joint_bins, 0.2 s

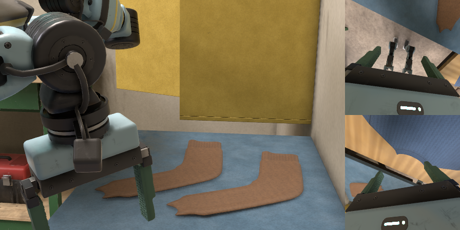R joints 41 90 -4 112 98 -88 86, 417 -469 109, 12 14 -98, -88 -44 -17, 110. L joints 119 16 -70 130 103 -105 116, 296 41 152, 0 0 -100, 0 -100 0, 110. Torso joints 375. Base. Camera 479 -968 370, 4 97 -25, 100 -4 0

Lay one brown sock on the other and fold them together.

162 106 94 121 119 130 150 255 127 128 127 128 127 128 128 255 129 128 128 128
